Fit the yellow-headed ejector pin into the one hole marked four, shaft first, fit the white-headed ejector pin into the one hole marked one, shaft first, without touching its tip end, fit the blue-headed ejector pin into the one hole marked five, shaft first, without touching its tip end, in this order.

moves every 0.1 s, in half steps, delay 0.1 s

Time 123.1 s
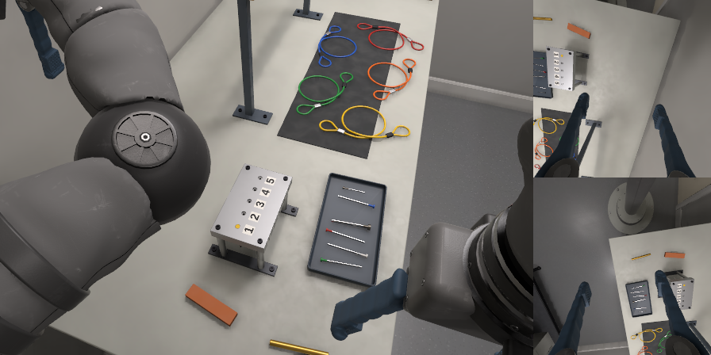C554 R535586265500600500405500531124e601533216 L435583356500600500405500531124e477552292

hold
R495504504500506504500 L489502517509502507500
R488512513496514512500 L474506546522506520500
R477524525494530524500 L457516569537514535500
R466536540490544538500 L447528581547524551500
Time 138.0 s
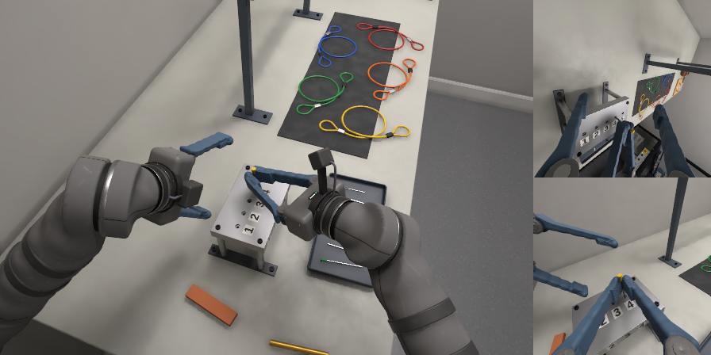C554 R493625344432534565569500573002e564616223 L477624343531571564530429564124e396628273

R500516500
R500514500
R498514501500500500500
R498510501
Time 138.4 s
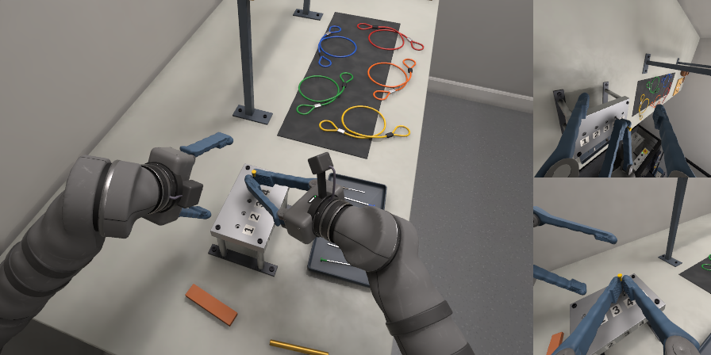C554 R493627344432534565569500573002e564616223 L477624343531571564530429564124e396628273

R500510500
R500508500
hold
hold
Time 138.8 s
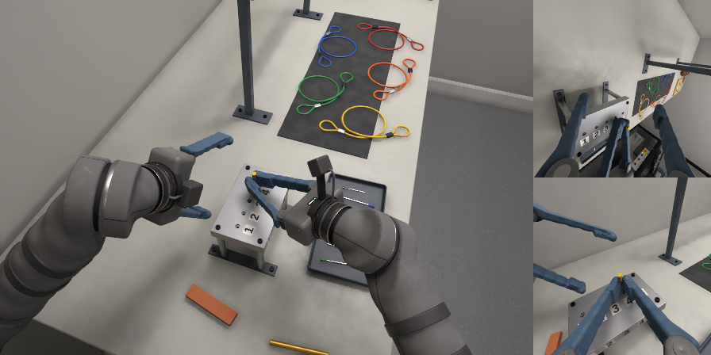C554 R493629344432534565569500573002e563617222 L477624343531571564530429564124e396628273

hold
hold
R500502500500500500510
R500502500500500500507
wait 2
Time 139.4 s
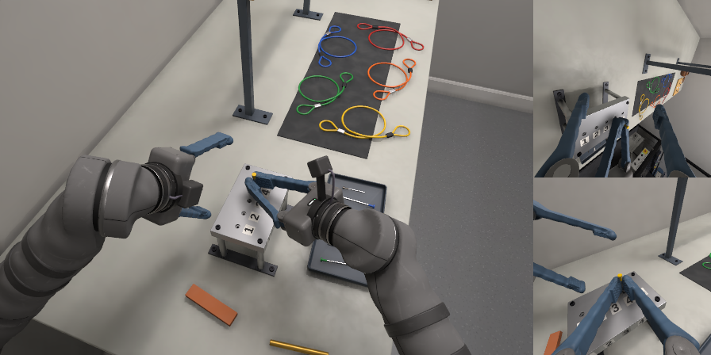C554 R493629344432534565569500573002e563617222 L477624343531571564530429564124e396628273

hold
hold
R503496497
R508492493
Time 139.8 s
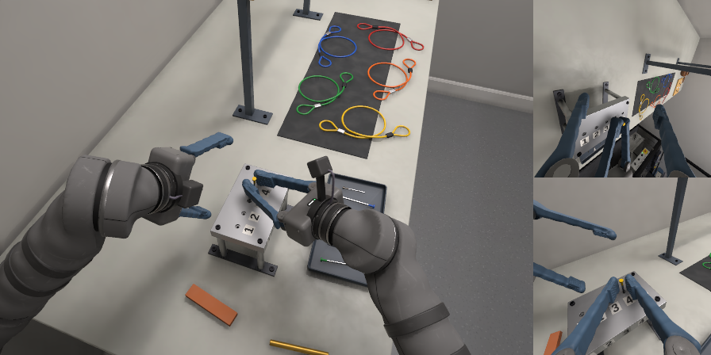C554 R493629344432534565569500573013e563617222 L477624343531571564530429564124e396628273

R522486483497500503500
R536478476490500508500
R555470475474502516500
R576464480453504528500
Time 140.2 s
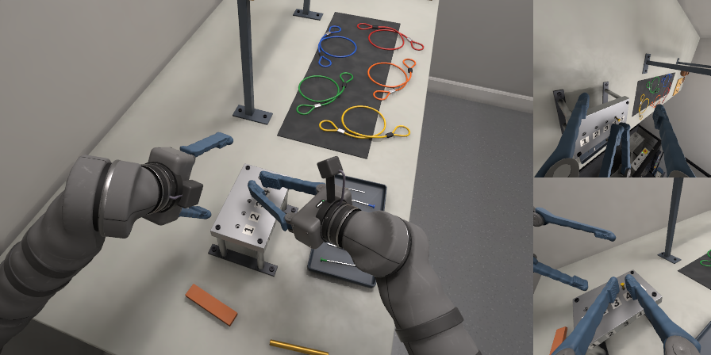C554 R496627341431534564569502572013e566617221 L477624343531571564530429564124e396628273

R587460487435508537500
R593462491422512542500
R590470494414518538500
R586478496412526533500
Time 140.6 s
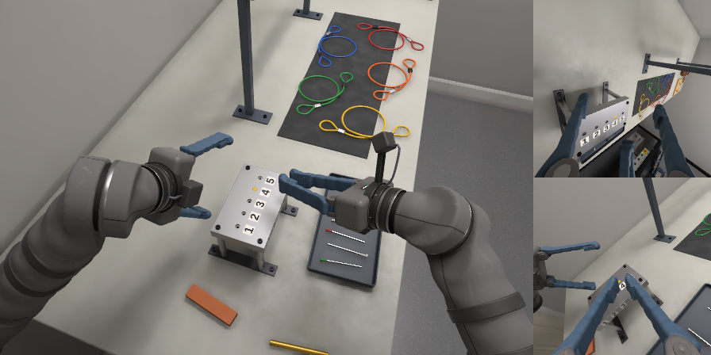C554 R511621339427541554568542561013e574609222 L477624342531571564530429564124e396628273

R580488496411534524500
R573500496413542517500
R565510497414550510500e517442528
R558518496417556505500
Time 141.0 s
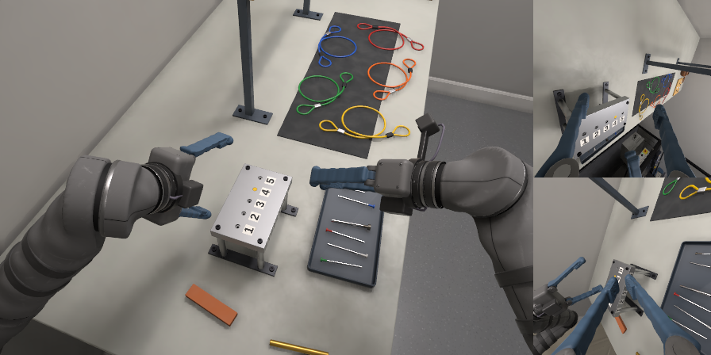C554 R523620338429555544567572519013e580598227 L477624343531571564530429564124e396628273

R552526496420560502500
R547532493423564499500
R543538490426568496500
R538540488429570492500
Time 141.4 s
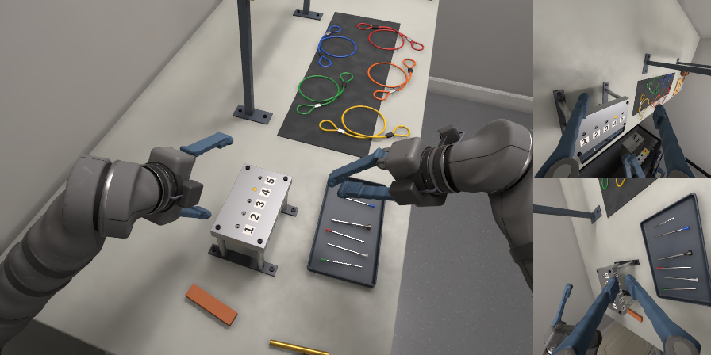C554 R532624338442573536563569464013e581590231 L477624343531571564530429564124e396628273

R537542484432572489500
R535544480433574486500
R533546475436578483500
R533548469441580479500
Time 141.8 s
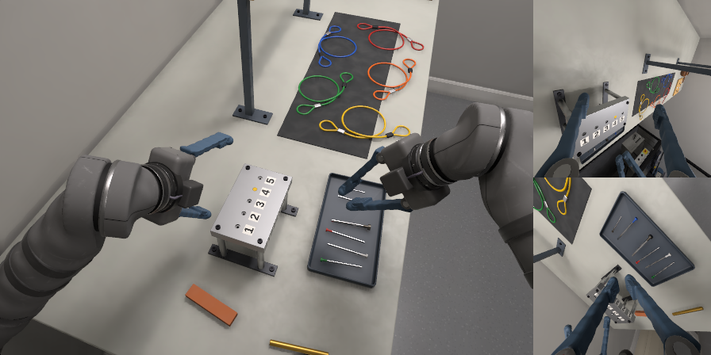C554 R537630335456586527546547425013e580584236 L477624343531571564530429564124e396628273

R533550462446582475500
R533550456451584471500e479488523
R532548450457584469500e485488516
R533546445464584466500e493484511
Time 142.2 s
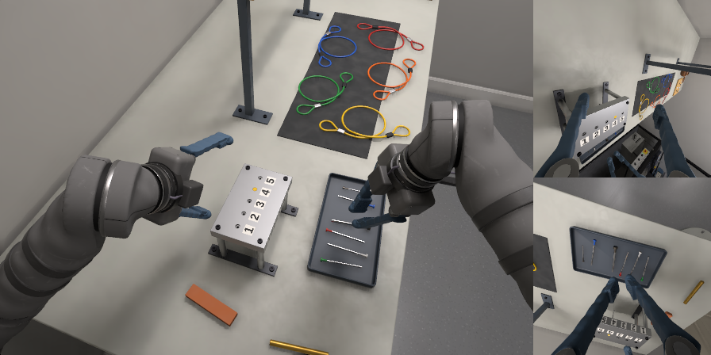C554 R543639329480597511504512401013e577581240 L477624343531571564530429564124e396628273

R528546449474572469500e499480509
R522546462483552477500e500488504
R513546478491532486500
R507546489
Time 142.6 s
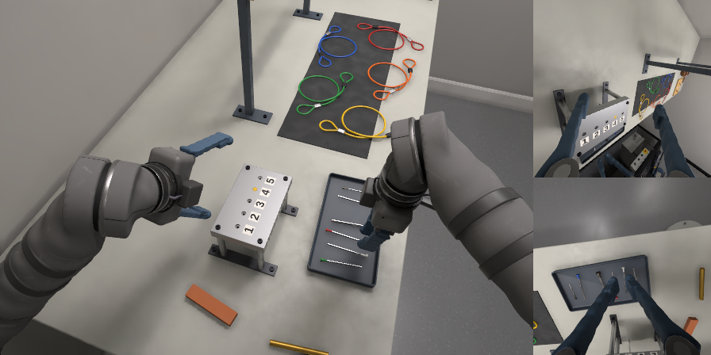C554 R547646321498600502468501405013e576578241 L477624343531571564530429564124e396628273

R500546496
R499544498
R500538500
R500528500
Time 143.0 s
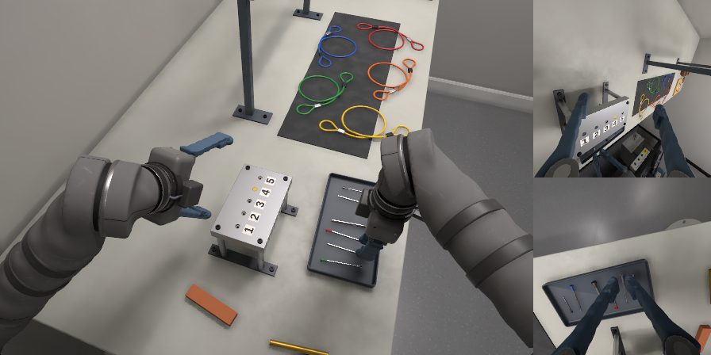C554 R547654321500600500464500407013e575581241 L477624343531571564530429564124e396628273

R500516500
hold
hold
hold
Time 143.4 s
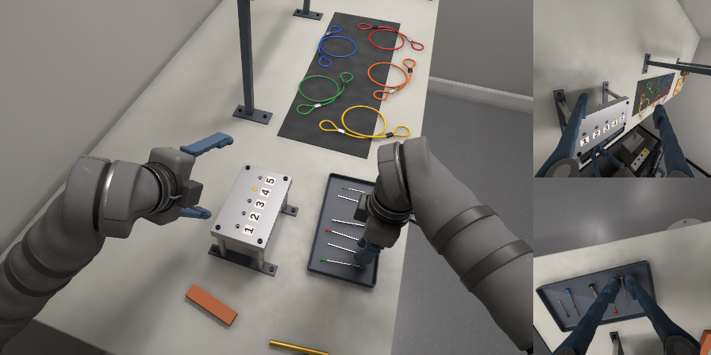C554 R547656321500600500464500407013e574583241 L477624343531571564530429564124e396628273

R502502499500500500497
hold
R500506500
R500508500
R501512502499500498500
R501512502
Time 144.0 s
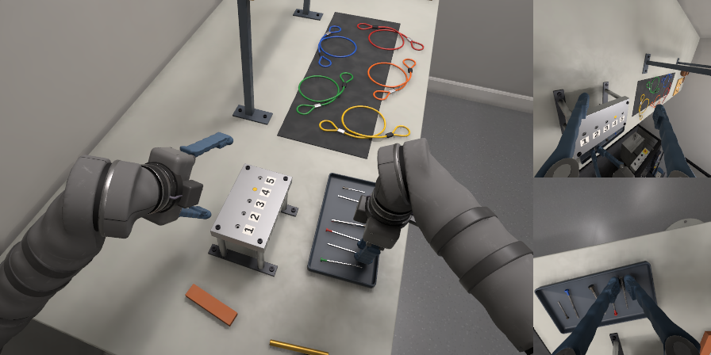C554 R548657320500600500464500407010e574583241 L477624343531571564530429564124e396628273

R500514500
R498514501
R500514500
R500514500
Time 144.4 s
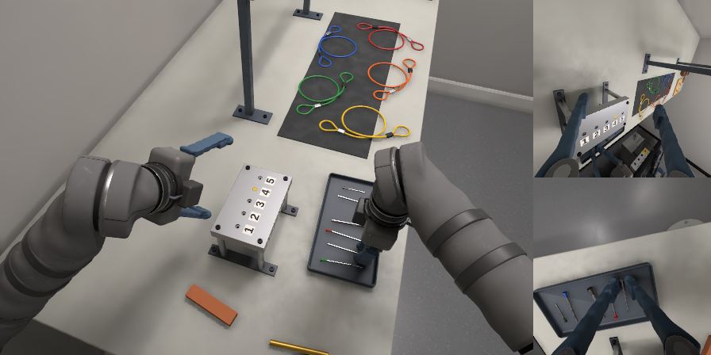C554 R548659321500600500464500407010e573584242 L477624343531571564530429564124e396628273

R500514500
R500500500
hold
hold
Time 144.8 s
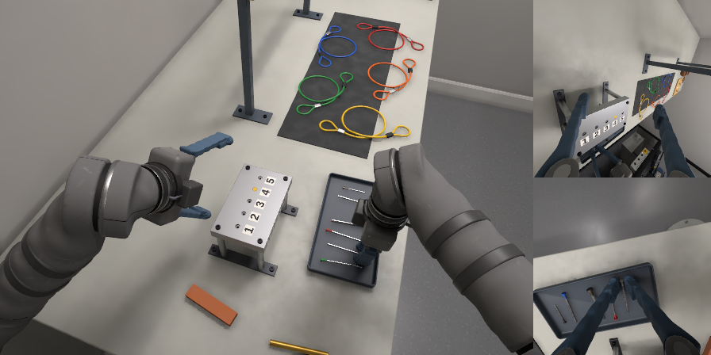C554 R548660321500600500464500407010e572585242 L477623343531571564530429564124e396628273

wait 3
R499508496
R498516494500500500497
R497518492
R497518492498500501497
hold
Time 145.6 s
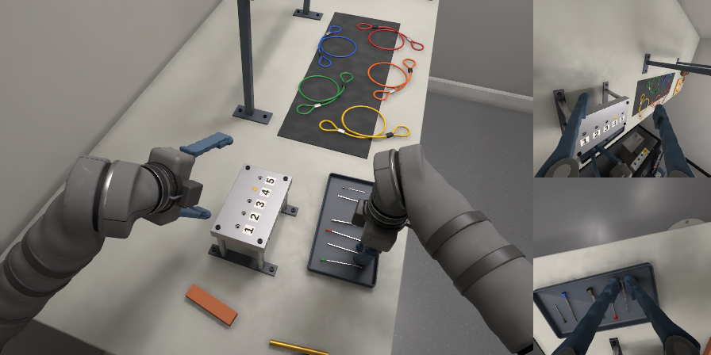C554 R548660321500600501464501407010e573585241 L477623342531571564530429564124e396628273

hold
hold
hold
hold
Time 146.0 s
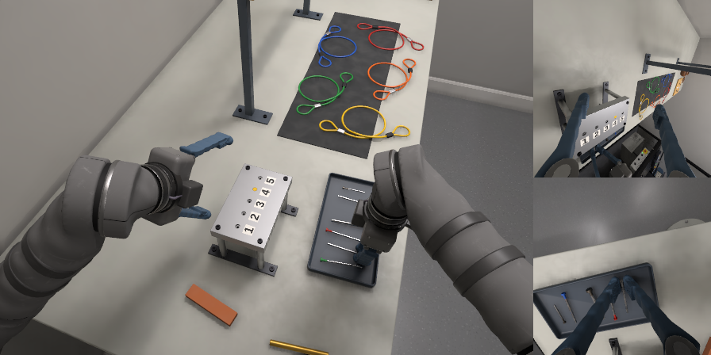C554 R547660320500600500464500407007e573585241 L477623342531571564530429564124e396628273

hold
R500514496
R500512496
R499508498
R500506500
R500502500
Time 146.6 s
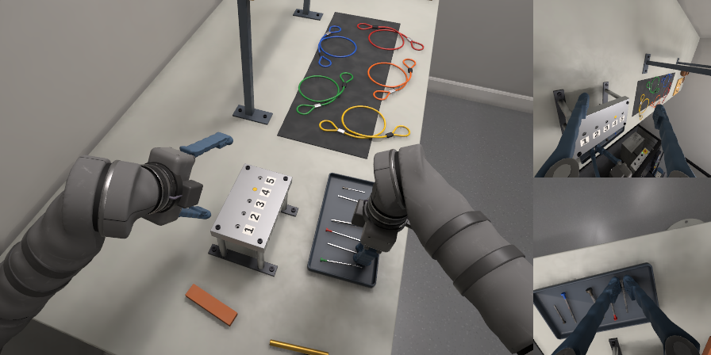C554 R547660320500600500464500407007e573585241 L477623342531571564530429564124e396628273

R501498502
R501494502
R501488502
R500484500
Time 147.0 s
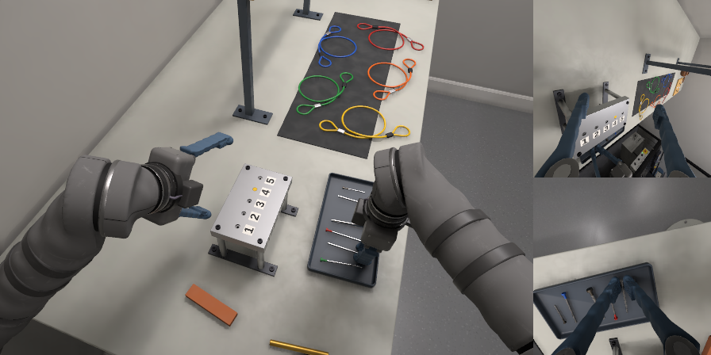C554 R548660321500600500464500407006e572584242 L477624343531571564530429564124e396628273

R500480500
R500484500
hold
hold
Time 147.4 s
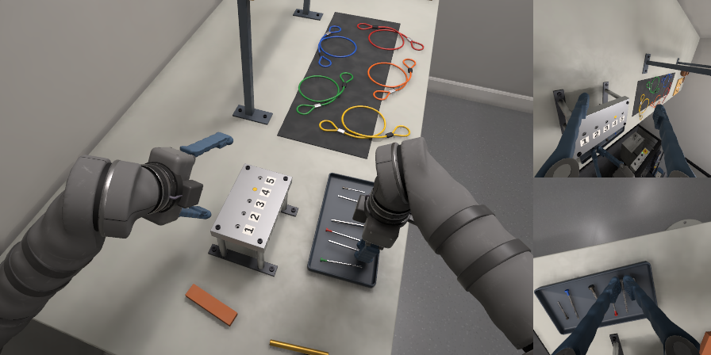C554 R547657321500600500464500407006e573583242 L477624343531571564530429564124e396628273

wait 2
R506496498
R511492496499500498500
R523492492497500492500
R530492489494500485500
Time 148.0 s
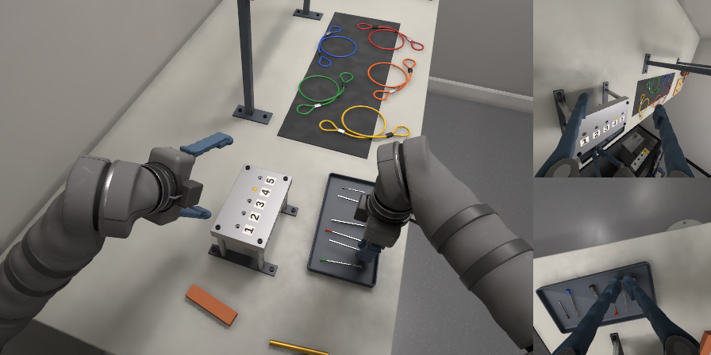C554 R548656320500600500464500407006e574582242 L477624343531571564530429564124e396628273

R534496487492500477500e497466516
R534498487490500474500e491464521
R526500490492500479500
R519504493494500485500
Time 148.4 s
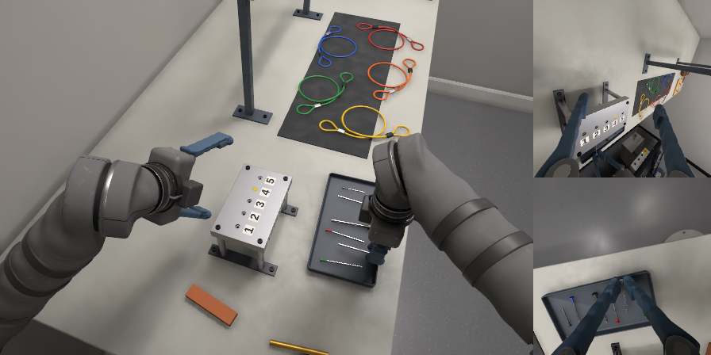C554 R553655319511599496464500407006e574578243 L477624343531571564530429564124e396628273

R509506497
R502506499499500496507
R500504500
hold
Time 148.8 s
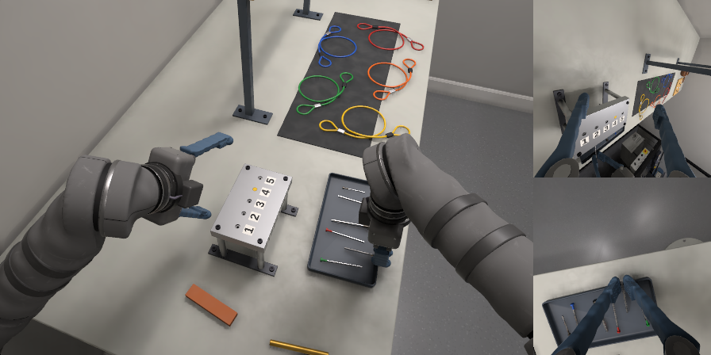C554 R555656318517598494464500407006e572577244 L477624343531571564530429564124e396628273

hold
hold
hold
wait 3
R496500501502500506500
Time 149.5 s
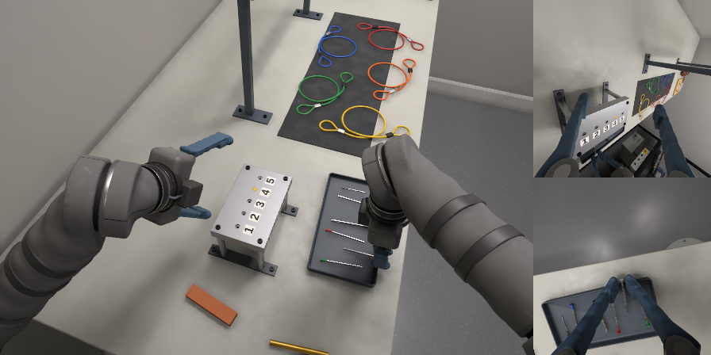C554 R555656318517598494464500407013e572577245 L477624343531571564530429564124e396628273

R491500503505500513500
R483502506509500524500
R476502509512500532500
R472502510514500538500
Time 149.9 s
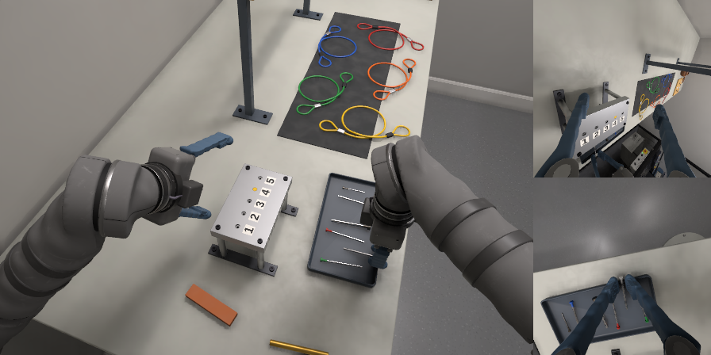C554 R554657318511599496464500407013e574578243 L477624343531571564530429564124e396628273

R473502512516500537500
R478506510513500529500
R483510506510500520500
R491514503504500511500
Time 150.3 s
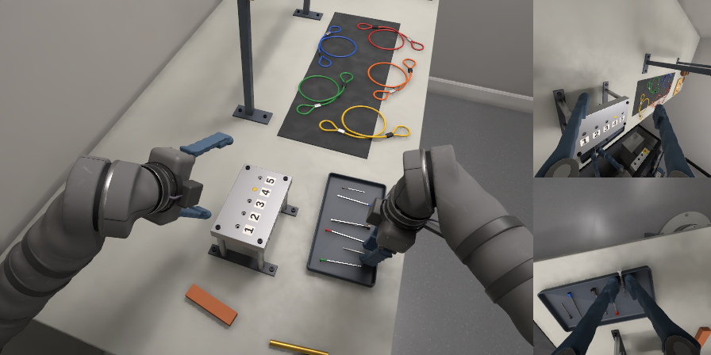C554 R549657320490599504464500407013e578583238 L477623342531571564530429564124e396628273

R496514501
hold
R498504501501500502500
hold
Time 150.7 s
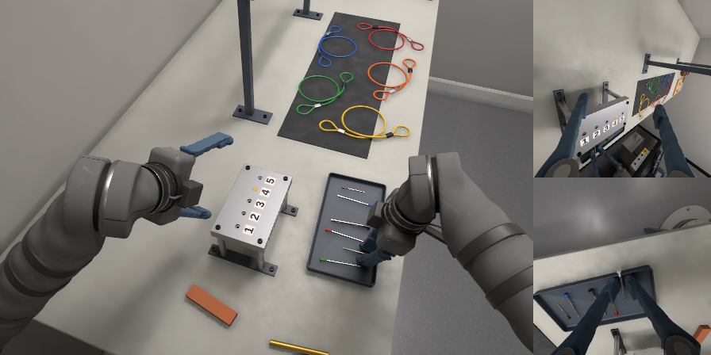C554 R549659320487599505464500407013e578585237 L477624343531571564530429564124e396628273

hold
hold
R500500500500500500487
hold
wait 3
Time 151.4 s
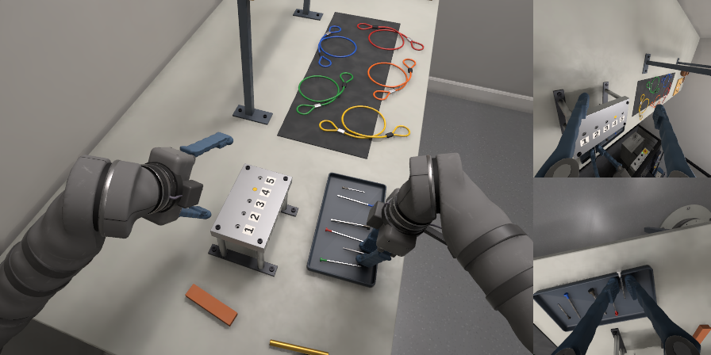C554 R548659320487599505464500407013e578585236 L477624343531571564530429564124e396628273

hold
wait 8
R500492500
R500484500
R500470500502496499500
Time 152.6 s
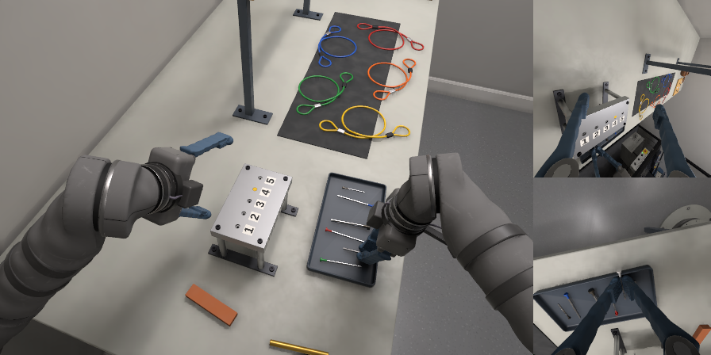C554 R548659320487599505464500407002e578585237 L477624343531571564530429564124e396628273

R498462501508488497500
R494454502516470492500 L499500498e504504494
R488452502527448488500 L498500494e508510488
R484450502538430482500 L495500487e508514482
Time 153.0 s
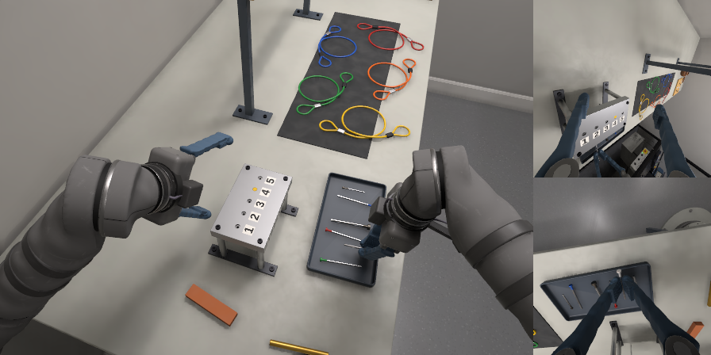C554 R548653321488599508470504405002e581583236 L477624343531571564530429564124e396628273

R480450503545416479500 L492500479e505514479
R476448505552410479500 L490500472
R474448505552406479500 L487500464
R474448503554406478500 L485500459
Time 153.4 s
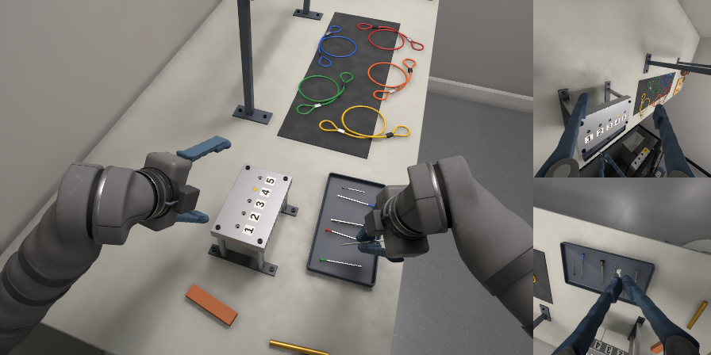C554 R545645321491596527513528405002e589581229 L476624340531571564530429564124e397630270

R472448504553406476500 L483502455
R472448504553406476500 L485502459
R469448503553406476500 L488500468
R464448501555408475500 L492500479
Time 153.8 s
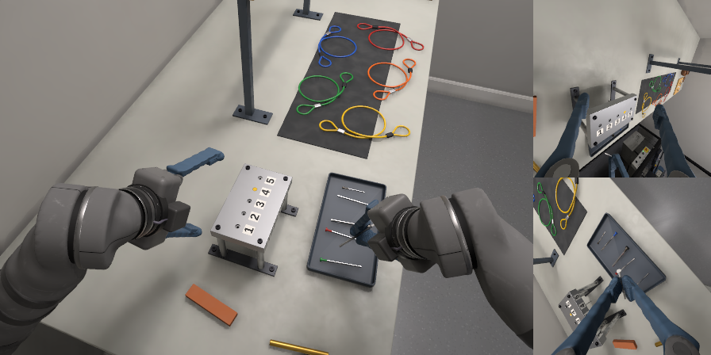C554 R542638322485588545556545431002e596580220 L474624334531570564530429564124e394631267

R455450500557410475500
R442454498558416472500
R428456497562420471500
R412460494565426467500
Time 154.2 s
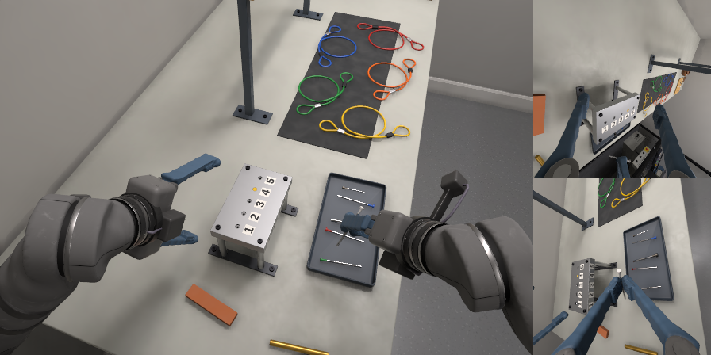C554 R534629322467573560588547490002e600580212 L473624330531570564530429564124e393631266

R399464493568430466500
R381468491570436465500e490524502
R368470489574440464500
R358472486577442465500
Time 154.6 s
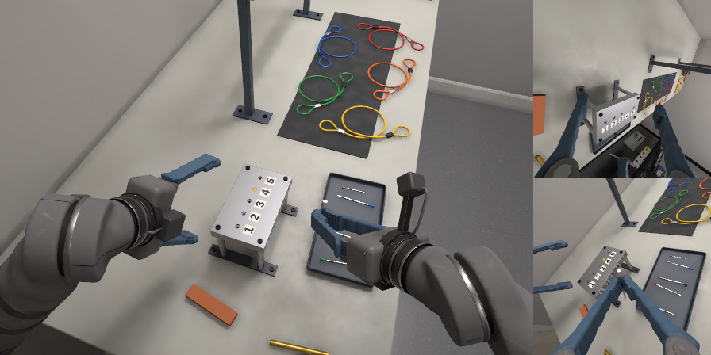C554 R519623321454557568588524540002e600583210 L473624330531571564530429564124e393631266

R358474486575446466500
R371480490566452471500
R387488495554462478500e457550527
R418500503535474485500e456550520
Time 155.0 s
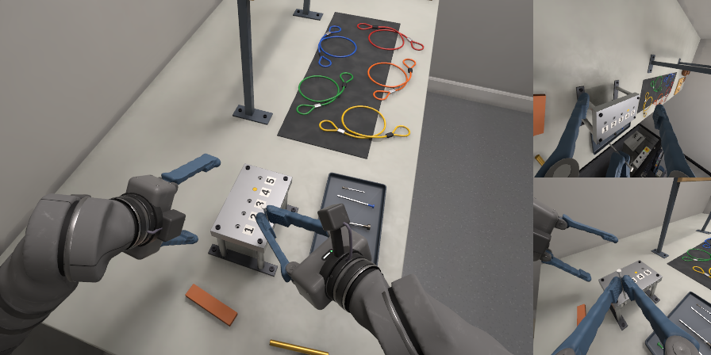C554 R497619319441538571572485567002e595590214 L473624330531571564530429564124e393631266

R444506510521486492500
R467512514
R479514512
R490512508502500499500
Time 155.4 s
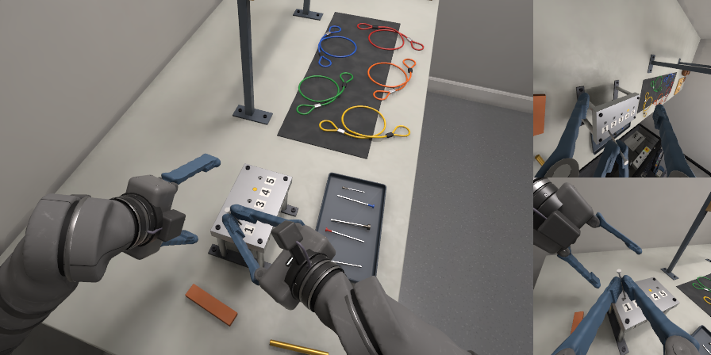C554 R486619320435531570563470572002e589597217 L473624330531571564530429564124e393631266

R495510504
hold
R498504501
hold
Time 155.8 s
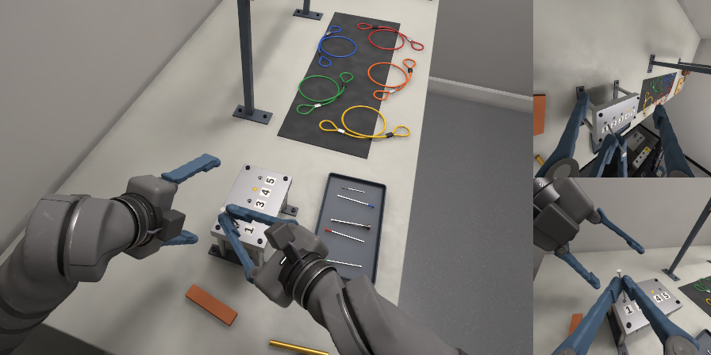C554 R484621321435530570563469571002e587599218 L473624330531571564530429564124e393631266

R500502500
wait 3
R500502500
R500506500
R500508500499500498500
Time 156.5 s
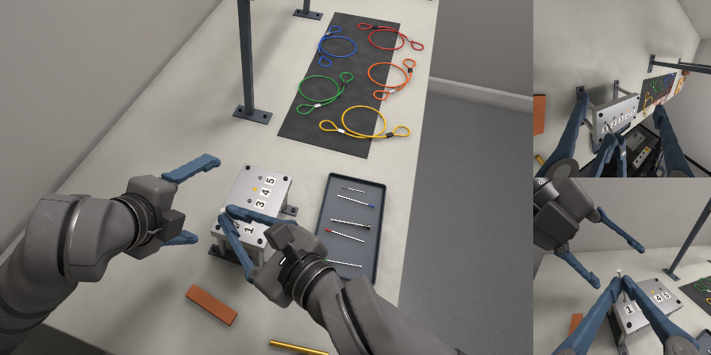C554 R484621321435530570563469571002e587599218 L473624330531571564530429564124e393631266

R500510500
R500510500
R502508499
R502508499e495512493
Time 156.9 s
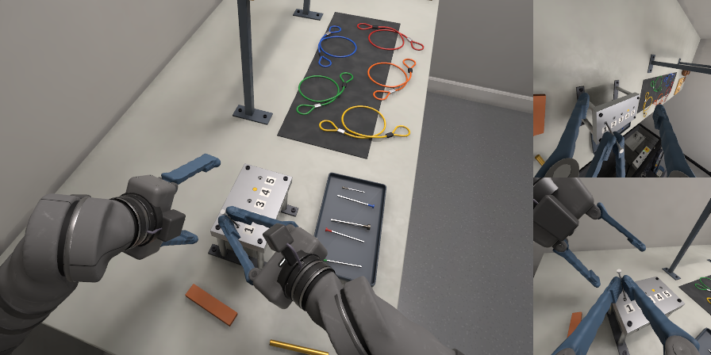C554 R484623321436531570563469572002e587599218 L473624330531571564530429564124e393631266

R502508499e493516492
R500508500e491520493
R498508501
R500508500
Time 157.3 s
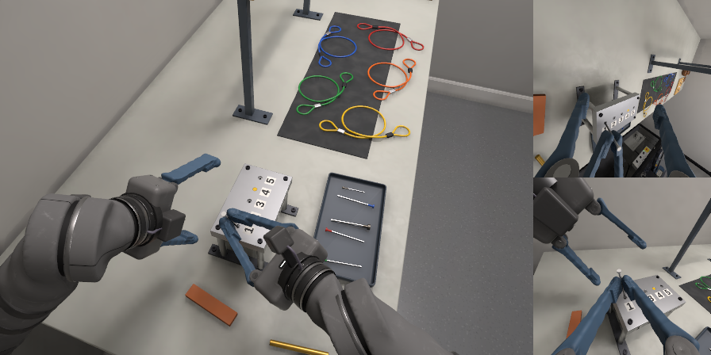C554 R484624321436531570563469572002e586601217 L473624330531571564530429564124e393631266

R500510500
R500500500
hold
hold
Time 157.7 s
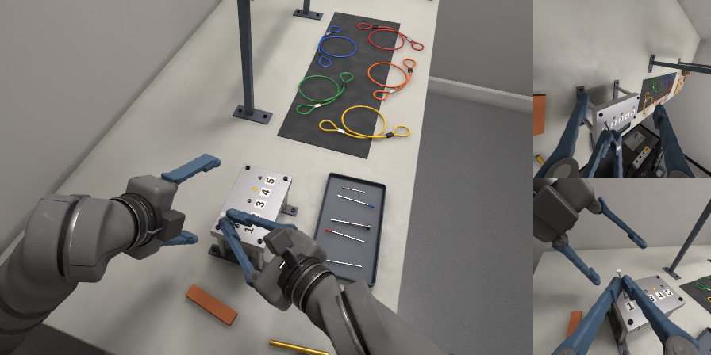C554 R484624321435531570563469571002e585603216 L473624330531571564530429564124e393631266

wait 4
R499502498
hold
hold
R499504498498500501500
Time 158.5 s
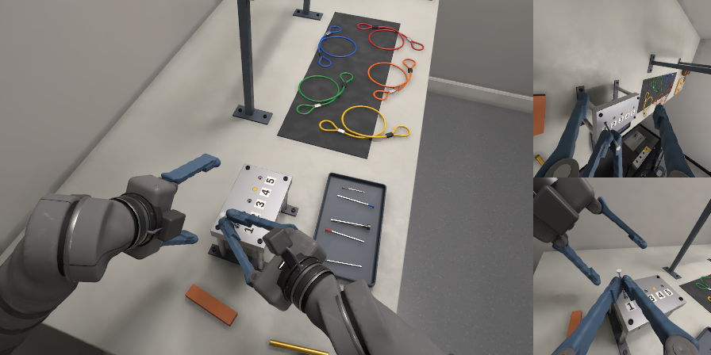C554 R484624321436531570563469571002e585603216 L473624330531571564530429564124e393631266

R500504500496500501500
R501504502493500505500
R503502503488500509500
R506502504485502512500
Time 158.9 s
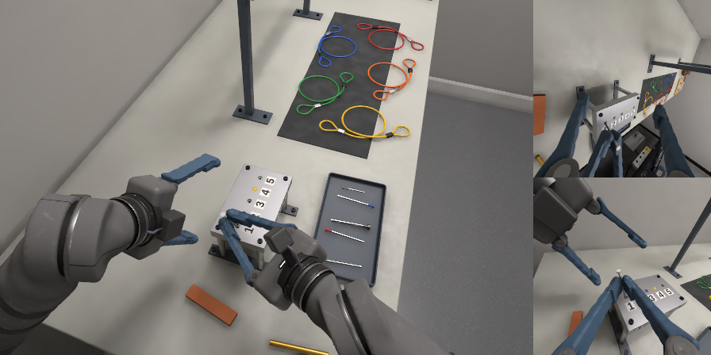C554 R484624321435531569563471572002e586602216 L473624330531571564530429564124e393631266

R507502506482502515500
R507504508479500518500
R507504508477500519500
R507504508477500519500
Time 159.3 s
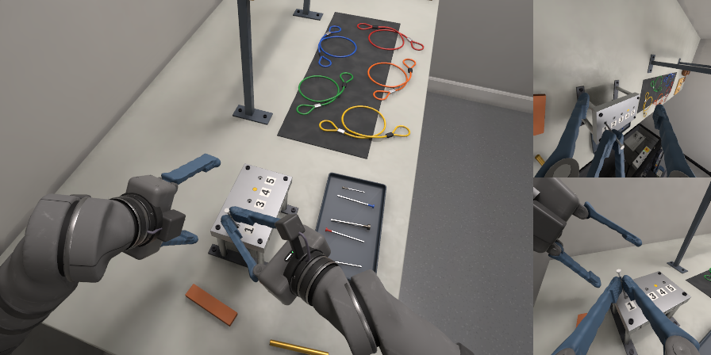C554 R485624322433532567565483574002e587599218 L473624330531571564530429564124e393631266

R507506508478500517500
R507506506481500513500e512456521
R507506506486500509500
hold
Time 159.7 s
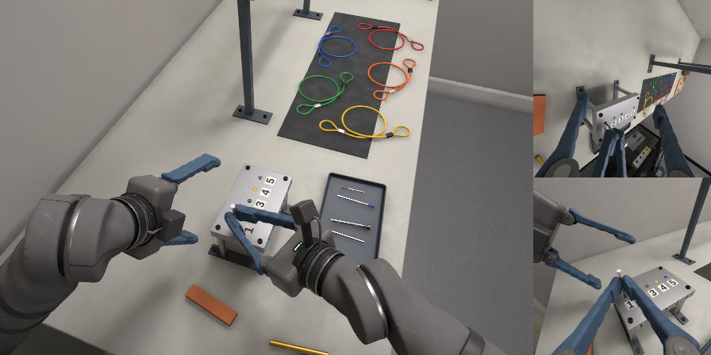C554 R486625323430533563566497575002e589593221 L473624330531571564530429564124e393631266

hold
hold
hold
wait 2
R500500500
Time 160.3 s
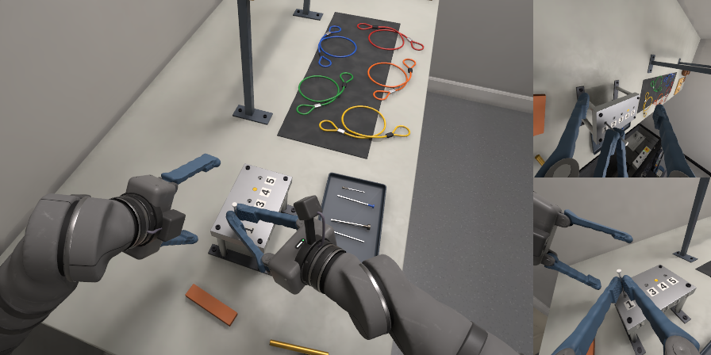C554 R487625323429533562566500575002e589590223 L473624330531571564530429564124e393631266

R500502500
R500506500
R500508500
R500510500
R500512500
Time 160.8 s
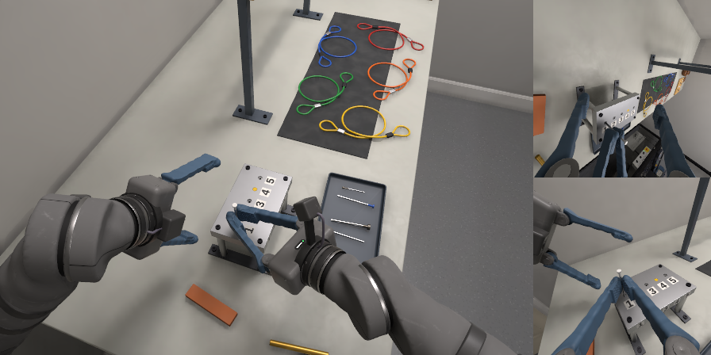C554 R487625323429533562566500575002e589590223 L473624330531571564530429564124e393631266

R498514501
R500514500
R500514500
hold
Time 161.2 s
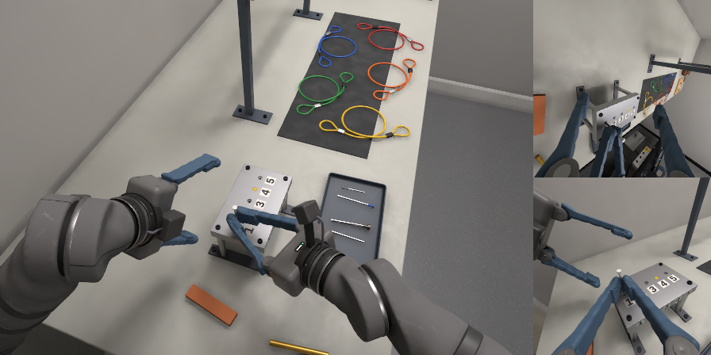C554 R486627323429533562566500575002e589591223 L473624330531571564530429564124e393631266

R500508500
hold
R500504500
hold
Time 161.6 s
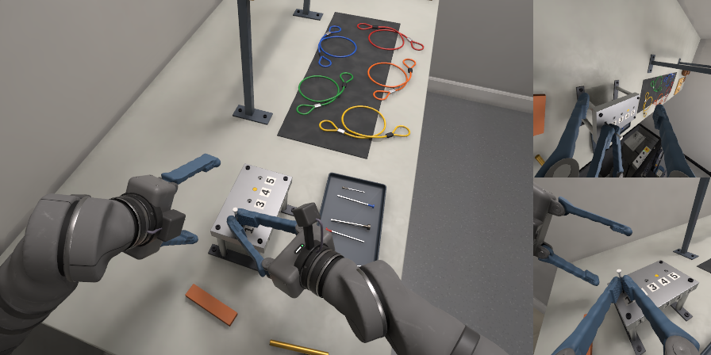C554 R486629323429533562566500575002e589591223 L473624330531571564530429564124e393631266

hold
R500500500500500500510
R500500500500500500507
hold
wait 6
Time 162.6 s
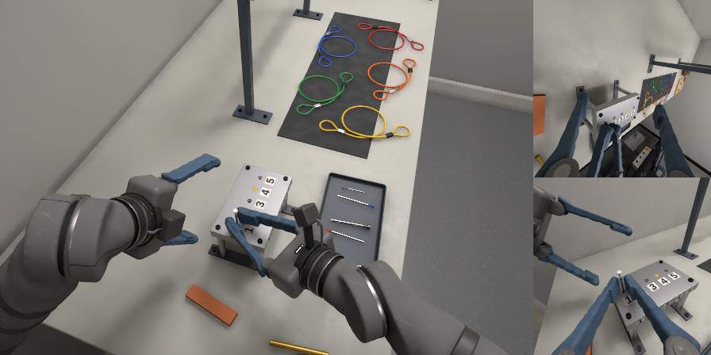C554 R486629323429533562566500575013e589591223 L473624330531571564530429564124e393631266

hold
R503498497
R512494491
R526488488497502503500
